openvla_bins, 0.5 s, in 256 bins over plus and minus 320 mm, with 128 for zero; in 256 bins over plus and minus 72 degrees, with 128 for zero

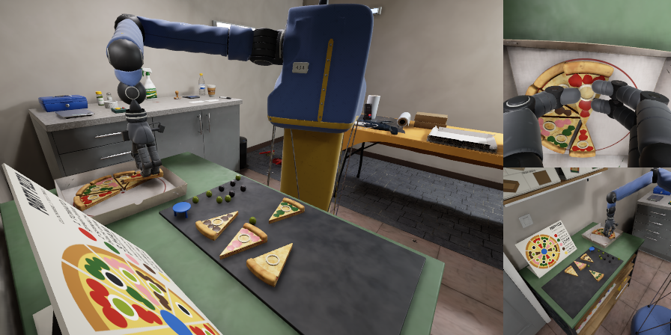R -357 18 800, -1 92 38, 69 28 -66, 15, tips 0 -21 158, 15 16 161, -15 17 160. Base. Camera 394, 2 -91 -41

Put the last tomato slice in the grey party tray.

129 133 129 128 128 128 0 128 128 128 128 128 128 128 128 128 128 128 128
